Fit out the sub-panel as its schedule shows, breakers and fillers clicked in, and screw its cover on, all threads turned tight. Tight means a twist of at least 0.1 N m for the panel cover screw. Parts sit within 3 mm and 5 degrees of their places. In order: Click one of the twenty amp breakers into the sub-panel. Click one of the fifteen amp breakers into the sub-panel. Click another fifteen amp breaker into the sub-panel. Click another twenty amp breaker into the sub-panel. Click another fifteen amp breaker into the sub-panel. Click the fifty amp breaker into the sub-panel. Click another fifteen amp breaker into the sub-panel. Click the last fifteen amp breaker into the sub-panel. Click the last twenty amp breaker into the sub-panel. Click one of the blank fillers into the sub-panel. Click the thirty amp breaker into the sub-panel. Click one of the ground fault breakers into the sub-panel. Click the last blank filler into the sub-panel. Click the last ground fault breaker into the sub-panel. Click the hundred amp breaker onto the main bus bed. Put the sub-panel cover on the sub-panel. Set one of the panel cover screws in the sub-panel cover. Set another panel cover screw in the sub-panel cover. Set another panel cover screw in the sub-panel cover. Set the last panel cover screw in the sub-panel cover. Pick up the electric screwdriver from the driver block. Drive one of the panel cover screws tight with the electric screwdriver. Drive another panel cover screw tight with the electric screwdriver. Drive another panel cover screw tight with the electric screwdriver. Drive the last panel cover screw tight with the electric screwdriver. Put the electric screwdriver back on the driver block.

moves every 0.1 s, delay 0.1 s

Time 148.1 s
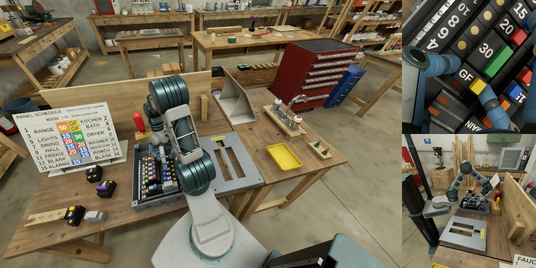C545 R450662368510592463403501474033t500473656i597500655m500526656r402500655e475556347 E457546

R499512500t500521490i501500500m500469482
R499518500t500530482i502500500m500457469r499500500
R499518500t500531481i501500500m500456467
R499518500m500455467r500500501
hold
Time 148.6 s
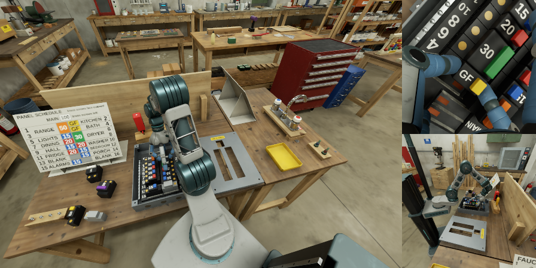C545 R450663369509593463403499474032t500474655i598500655m500526655r402500655e474556349 E457546

hold
R498507500i499500500r499500499
R498498500
R499496500
Rr501500500
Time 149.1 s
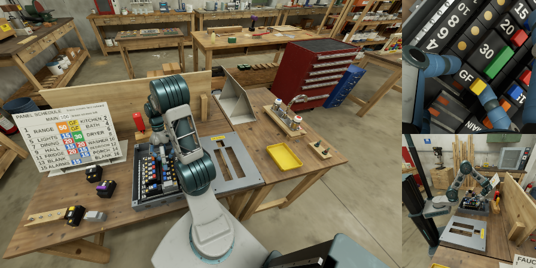C545 R450662368509592463403500475032t500474655i597500656m500526655r401500656e476556347 E457546

hold
hold
hold
R499499500t500517492m500475486
R500501499t500501500m500501500
Rt500498500m500502500
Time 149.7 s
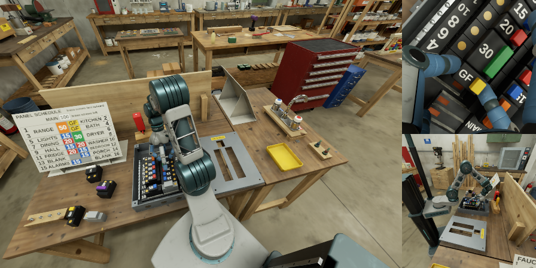C545 R450662368510592463403500475033t500473655i597500656m500526656r402500656e475556347 E457546

R499499499t500496500m500504500
R499489499
R499475499i502500499m500504500r498500499
R498465497t500499500i506500497m500503500r493500497
R495464493501501500500t500497501i513500493m500504501r486500492
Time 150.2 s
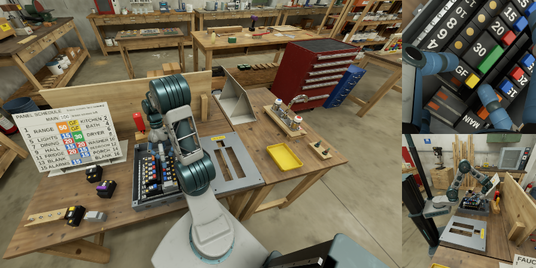C545 R450657368511593464403501474041t500470655i597500655m500530656r402500655e477554344 E457546

R480476478506502501500t500496501i519500488r485500491
R466490462510504502500t500497501m500503501r486500490
R458499453512505503500t500498501i510500493r488500491
R457501453513505503500i506500496r490500492
R458501453513505503500t500499501i504500497
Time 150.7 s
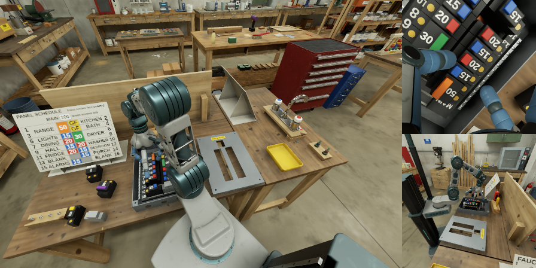C545 R436647352506597478402502481050t500465657i617500643m500534657r381500643e477548326 E457546

R457501452513505503500i505500496r496500497
R457502453513504503500
R457502453513504502500i503500497
R457502452513505502500
R456502452513505502500i501500499
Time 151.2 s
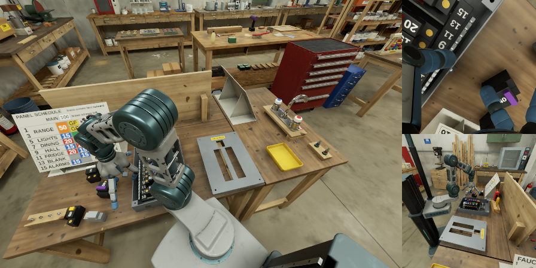C545 R412648328501600502401501490051t500464658i623500639m500535657r376500638e471546307 E457546

R457502453514505502500
R457502453514504502500
R459505455513504501500
R464509460511504501500
R476517473508503501500
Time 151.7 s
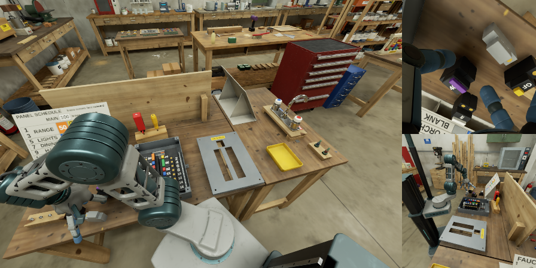C545 R390650304500597525400501499051t500464658i624500638m500535657r376500638e452548290 E457546

R488522486
R496516496501500500500
R499506500
hold
hold
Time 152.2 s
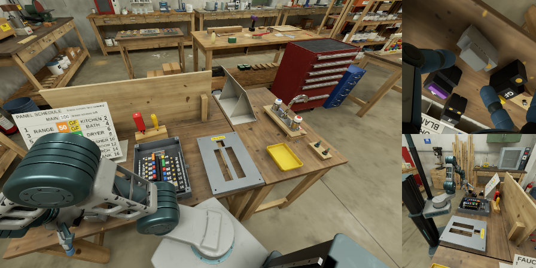C545 R385657299501595531400500501051t500465658i624500638m500535657r376500638e441552282 E457546

hold
hold
R500512501
R500524502
R500528501
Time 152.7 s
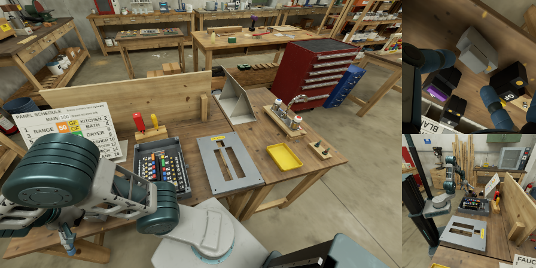C545 R385660299501595531400500501051t500465658i624500638m500535657r376500638e440552282 E457546

R500523500
R501513500
hold
Rm500502501
R500501500500500500500
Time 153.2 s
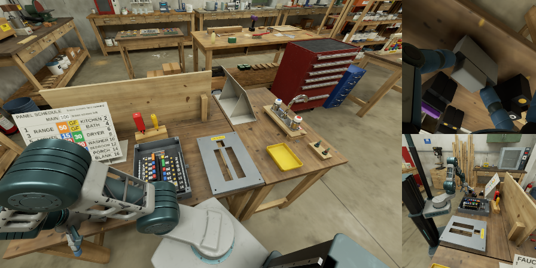C545 R385668299500595531400500501051t500465658i624500638m500534657r376500638e435555282 E457546

hold
Rt500512500m500490501
Rm500490501
Rt500505499m500495500
Rt500506496i498500502m500492496r501500501
Rt500513492i495500504m500481490r505500504
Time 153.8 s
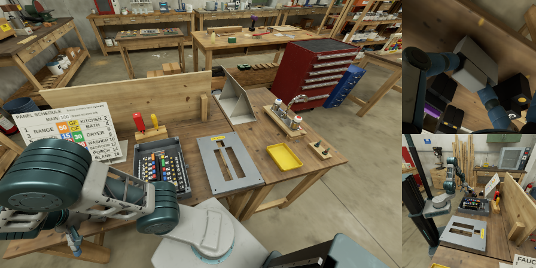C545 R385668299500595531400499501039t500471659i624500638m500529658r376500638e435555282 E457546

Rt500519490i493500506m500474485r507500506
Ri493500505r507500506
Rt500520491i493500505m500473486r507500505
Ri493500505r507500505
Ri493500505r507500505
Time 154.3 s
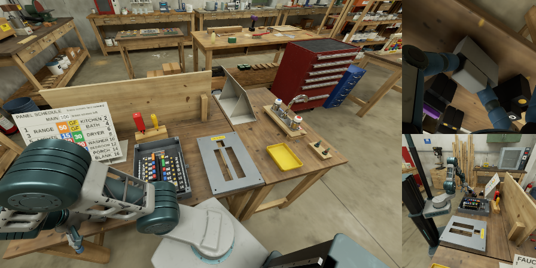C545 R385668299500595531400500501038t500470657i615500645m500528656r385500646e435555282 E457546

Ri493500504m500474487r507500505
Ri493500504r507500505
R501492501i494500504r506500504
R502478501r503500501
R504462502499501501500i496500503r500500499
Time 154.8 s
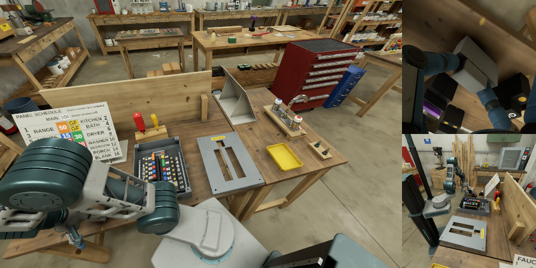C545 R385666299500595531400500501038t500470657i605500651m500528656r395500653e435555282 E457546

R506449503498501502500i494500503r501500500
R509443504497501503500i494500503r505500502
R514441505497502504500r507500503
R519441508495503505500
R523443510494504507500
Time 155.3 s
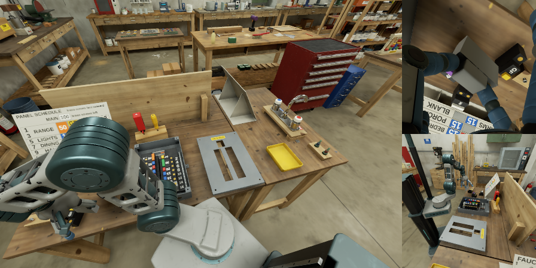C545 R390638301495596526400494503038t500470657i598500655m500528656r400500654e455547287 E457546

R528445512493505508500
R532448513492505509500
R535450515490506510500
R537452517489507510500
R535459517490508509500
